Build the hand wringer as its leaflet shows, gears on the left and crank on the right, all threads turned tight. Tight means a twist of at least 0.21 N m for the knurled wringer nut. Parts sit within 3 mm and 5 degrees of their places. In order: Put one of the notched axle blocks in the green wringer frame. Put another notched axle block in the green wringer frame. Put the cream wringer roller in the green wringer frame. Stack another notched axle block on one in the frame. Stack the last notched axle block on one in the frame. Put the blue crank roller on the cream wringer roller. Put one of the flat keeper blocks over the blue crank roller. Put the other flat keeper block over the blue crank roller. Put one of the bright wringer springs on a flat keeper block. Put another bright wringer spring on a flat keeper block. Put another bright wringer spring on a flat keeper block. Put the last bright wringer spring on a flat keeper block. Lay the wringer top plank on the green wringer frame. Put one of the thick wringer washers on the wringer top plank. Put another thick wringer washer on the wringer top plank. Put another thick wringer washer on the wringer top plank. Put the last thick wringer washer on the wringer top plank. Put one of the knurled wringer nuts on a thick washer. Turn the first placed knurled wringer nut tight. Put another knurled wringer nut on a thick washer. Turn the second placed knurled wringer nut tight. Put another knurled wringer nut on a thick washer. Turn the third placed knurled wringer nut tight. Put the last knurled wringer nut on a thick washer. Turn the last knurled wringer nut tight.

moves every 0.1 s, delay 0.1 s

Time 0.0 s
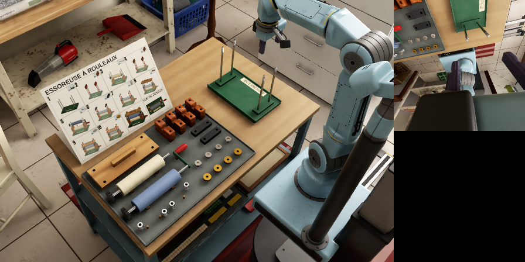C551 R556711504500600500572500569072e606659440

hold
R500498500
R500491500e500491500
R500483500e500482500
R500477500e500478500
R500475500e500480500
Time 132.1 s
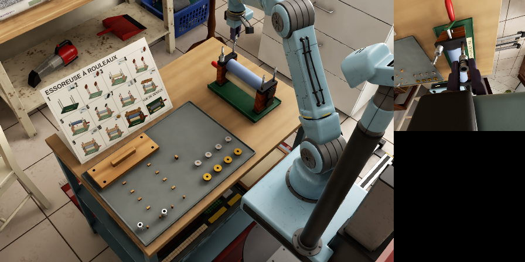C551 R537737554500600500574500567015e568663483

R500526500
R500529500
R500524500
R500516500
R500509499
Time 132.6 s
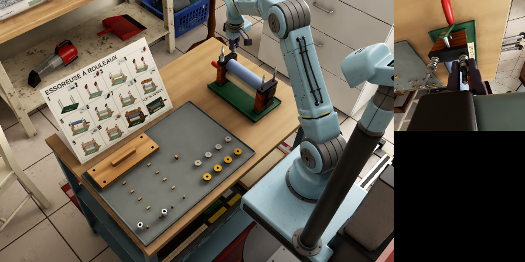C551 R537751554500600499574500567015e566666486

R500506500
hold
hold
hold
R500500500500500500511
hold
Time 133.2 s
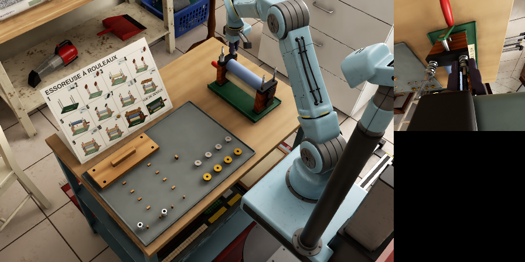C551 R537754554500600500574500567015e566667487

hold
hold
R500500499
R499500498
R498492498
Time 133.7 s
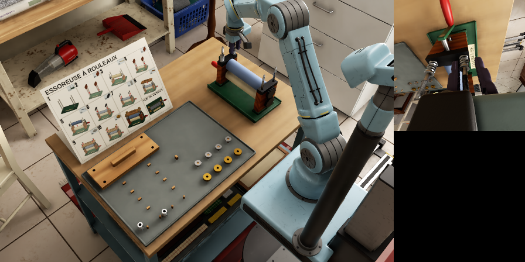C551 R537754554500600500574500567026e566667487

R498480500
R499466498
R498456493
R494458485
R491466477
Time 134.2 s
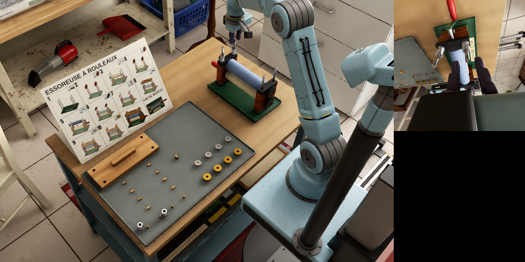C551 R536738552500600500574500567026e567662482

R487481468
R484495459
R482505453
R481511452
R481515451
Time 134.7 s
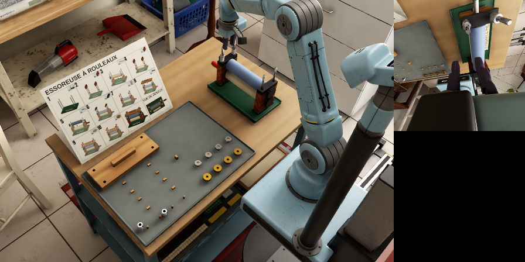C551 R527733531500600500574500567026e568653468

R482516453
R482516453
R481516452
R481516452
R481516452
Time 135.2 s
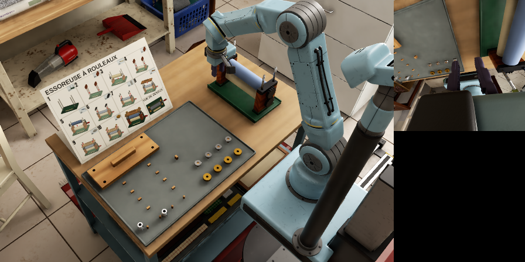C551 R517741505500600500574500567026e566648455

R482516453
R481516452
R481515452
R482515453
R482516453
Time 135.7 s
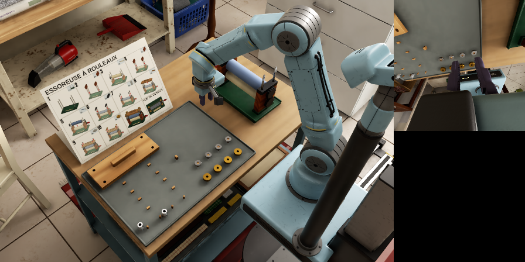C551 R507750479500600500574500567026e562647447

R481516452
R481516452
R482516453
R482516452
R482516453
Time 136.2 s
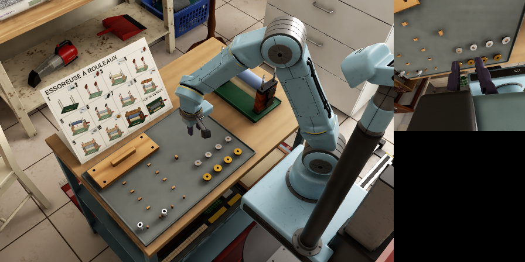C551 R496759452500600500574500567026e553649439

R481516453
R481516451
R481515452
R481516452
R482516453
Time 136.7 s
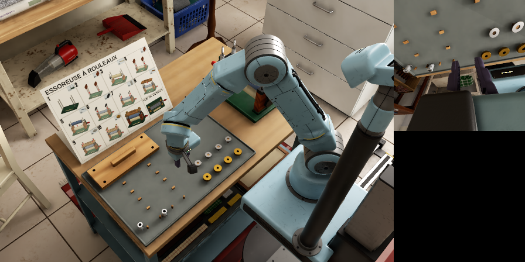C551 R486768426500600500574500567026e541655428

R482516452
R482515454e480517478
R482515455
R485513461
R489509471
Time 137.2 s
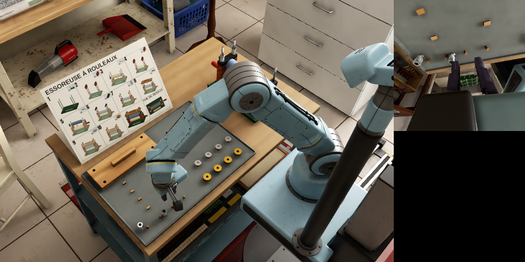C551 R476776401500600500574500567026e530664414

R493506482
R496504490
R498502496
R499500499
hold
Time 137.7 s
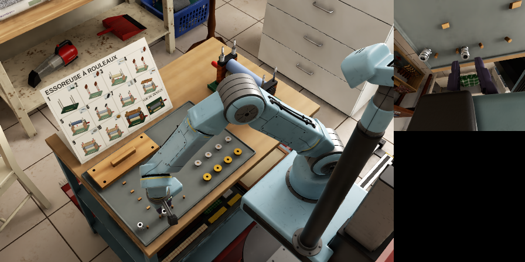C551 R473779394500600500574500567026e527668409

hold
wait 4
R500509500
R500518500
R501519500
R501515501
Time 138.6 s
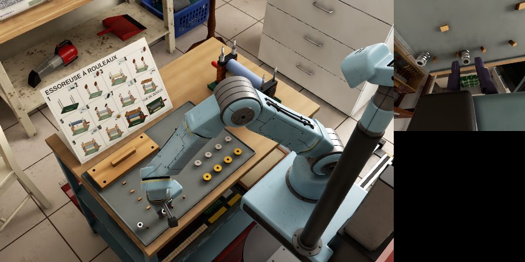C551 R473784394500600500574500567026e525670408

R501509501
R501505501
R501502501
hold
hold
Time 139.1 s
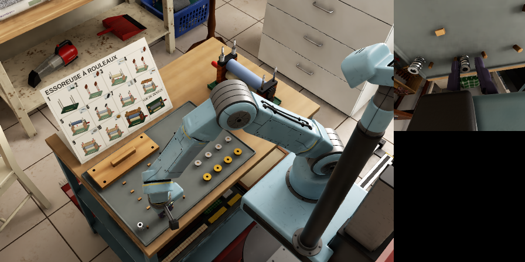C551 R474787394500600500574500567026e523672408

R500500500500500500473
hold
hold
hold
hold
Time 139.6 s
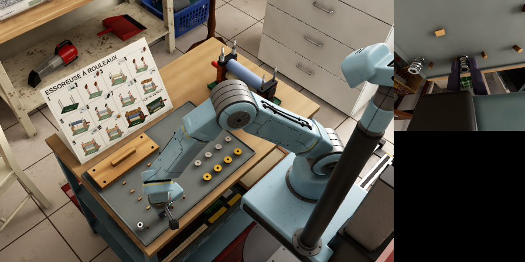C551 R474787394500600500574500567017e523672408

hold
hold
hold
R501490501
R503480503
R510476513
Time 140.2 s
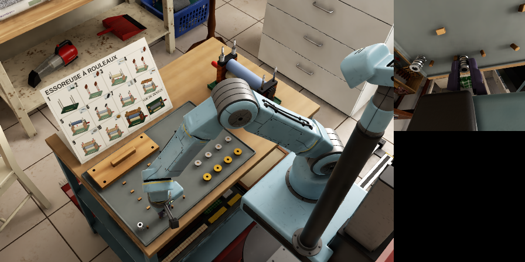C551 R474784394500600500574500567016e524671408

R517477524
R524479532
R528480536
R529480539
R530481540
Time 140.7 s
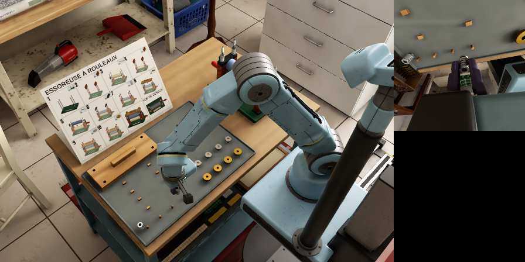C551 R486772410500600500574500567016e535659417

R529482539
R530482540
R529482539
R529482539
R530481540
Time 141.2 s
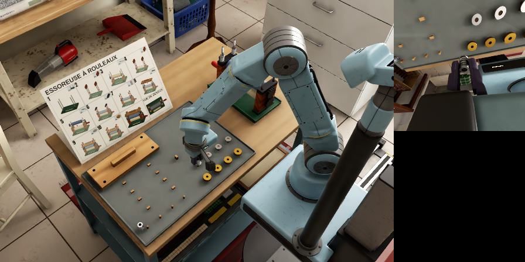C551 R502762431500600500574500567016e552649428

R530481540
R529482539
R529482539
R529482539
R529482539
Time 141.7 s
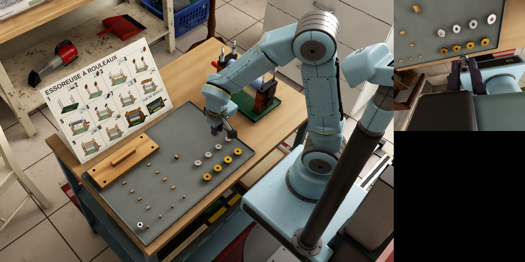C551 R518752453500600500574500567016e570642434

R529482539
R529482539
R529482539
R529482540
R529481540
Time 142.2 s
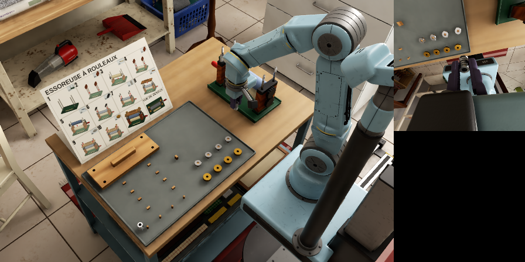C551 R534742474500600500574500567016e582640434

R529482539
R529482539
R530482540
R529486539
R527489537
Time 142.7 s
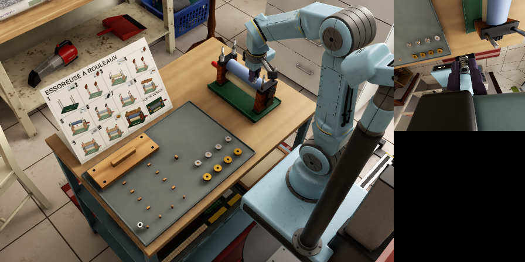C551 R551732495500600500574500567016e588639436

R520496527
R512502517
R506504509
R502504504
hold
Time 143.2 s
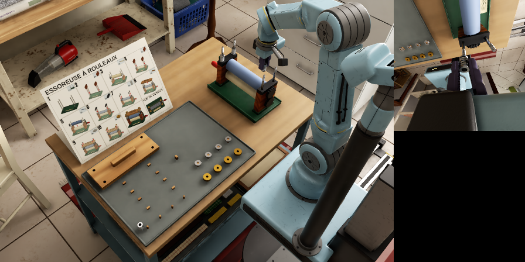C551 R559732506500600500574500567016e586640441

R500501499
hold
hold
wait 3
R503505496
R505510493
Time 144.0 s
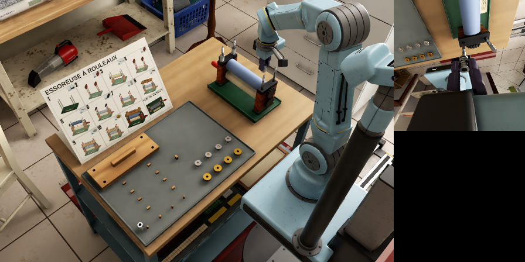C551 R559732506500600500574500567016e586640441

R504510496
R500507501
R499507502
R500508500
R501513500
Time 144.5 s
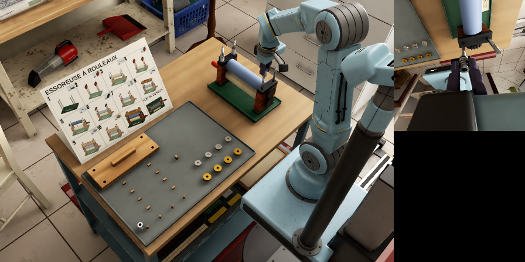C551 R560737505500600500574500567016e586640442

R500521500
R500527500
R500530500
R500524500
R500515500
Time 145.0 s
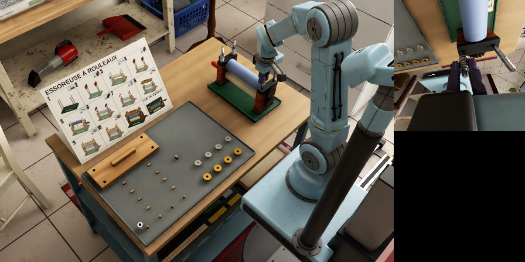C551 R560749505500600499574500567016e581642449

R500509499
R500505500
R500502500
hold
hold
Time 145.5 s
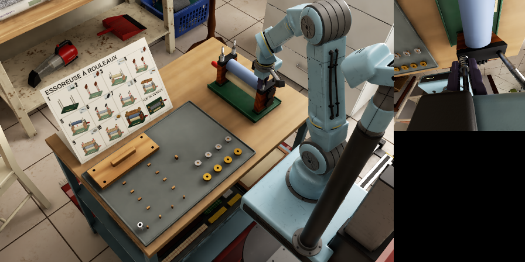C551 R560754505500600500574500567016e579644451

R500501500500500500511
hold
hold
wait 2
R498499499
R498492498
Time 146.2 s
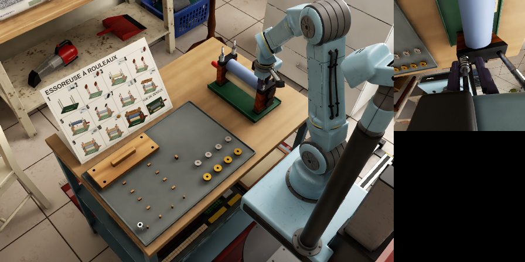C551 R560754505500600500574500567027e579644452

R499480499
R499467498
R496457495
R490457488
R484468481
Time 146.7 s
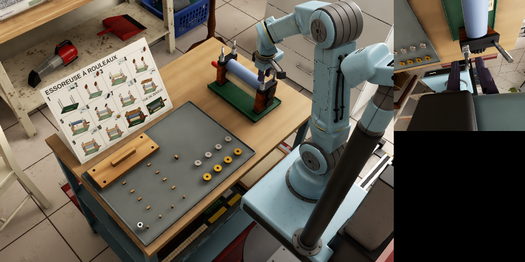C551 R559740503500600500574500567027e585641443

R477482473
R471496466
R466507461
R466514460
R467516460
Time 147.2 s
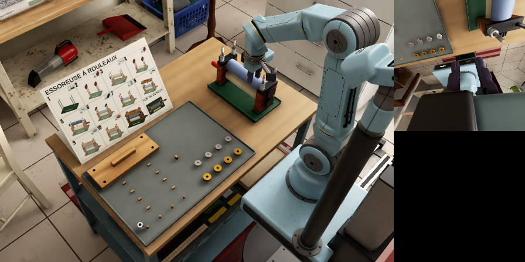C551 R545732488500600500574500567027e589639433

R467517461
R466518461
R467517461
R468516461
R467517461
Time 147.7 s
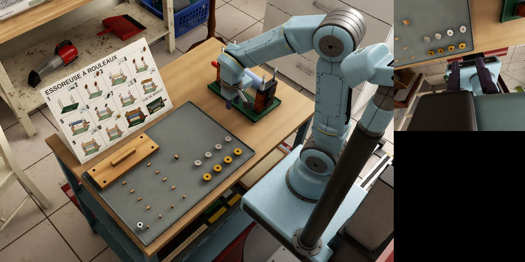C551 R527742466500600500574500567027e581640433

R467517462
R467517460
R467517461
R466517460
R467517462
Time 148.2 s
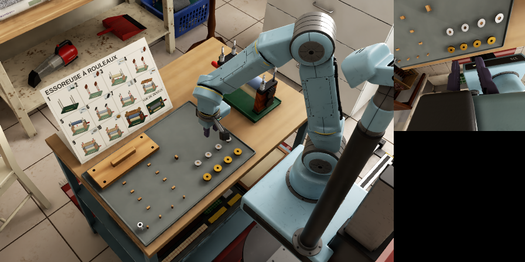C551 R509751445500600500574500567027e566643433

R468516462
R467517461
R467517460
R467517462
R468516463
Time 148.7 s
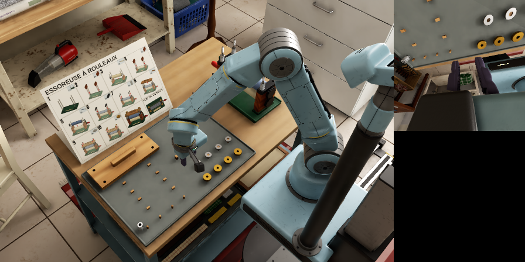C551 R490761423500600500574500567027e547651427

R467517462
R467517461
R467517461
R468516462
R468516462
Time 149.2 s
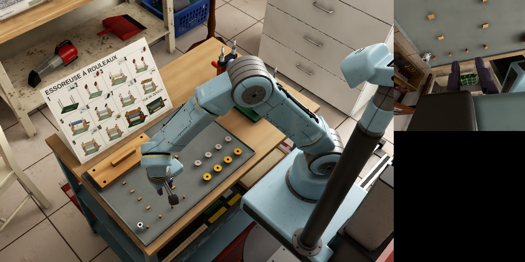C551 R472770402500600500574499567027e530663417

R468517462
R473514468
R480510477
R487506486
R492504492
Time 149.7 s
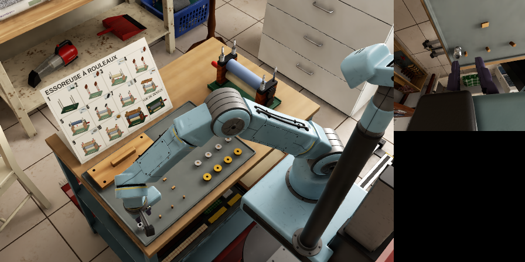C551 R457778384500600500574499567027e519678405

R497502497
hold
hold
hold
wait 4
R500509500
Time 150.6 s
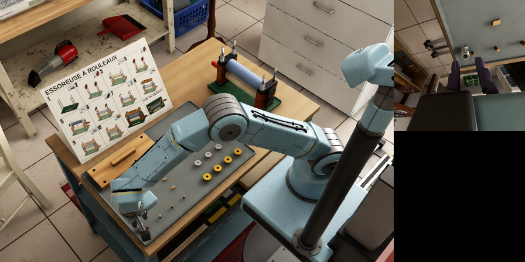C551 R455779382500600500574500567027e517680404

R500518500
R500519501
R501514501
R501509501
R501506501
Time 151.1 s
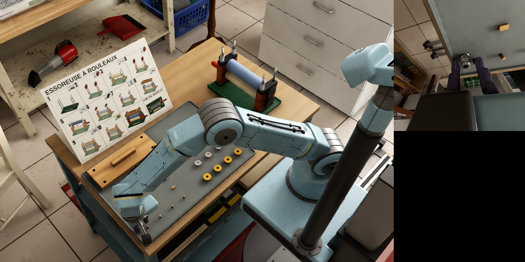C551 R455786382500600500574500567027e515683403

hold
hold
R500500500500500500473
hold
hold
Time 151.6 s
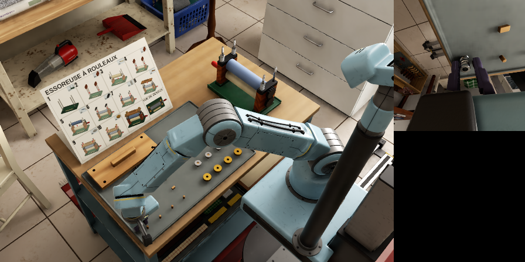C551 R455787382500600500574500567019e515684403

hold
hold
hold
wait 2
R501490501
R504480504
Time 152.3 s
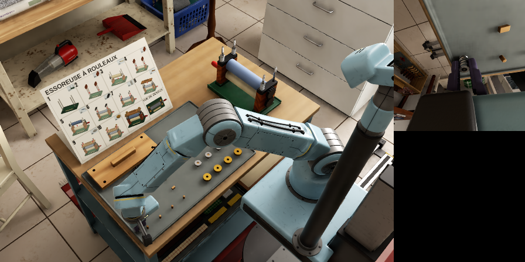C551 R455787382500600500574500567016e515684403

R512476514
R520478524
R527479532
R532480537
R533482538
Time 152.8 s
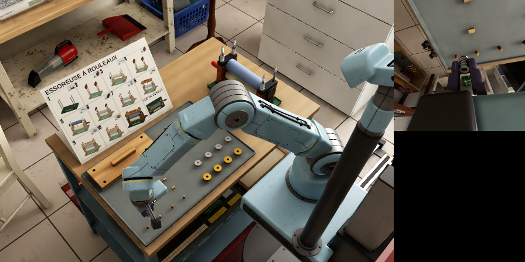C551 R464776392500600500574500567016e523671410

R533483539
R533483540
R532484539
R533483539
R533483538
